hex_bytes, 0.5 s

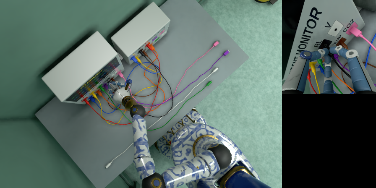R -165 1155 138, -59 55 59, 39 83 -39, 6, tips 0 -9 144, 12 3 144, -11 3 145. Base. Camera 1274, 0 100 8, 100 0 0

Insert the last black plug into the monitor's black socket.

8177B684B800800800FFF8008008007FE7FE7FD800800800800800800
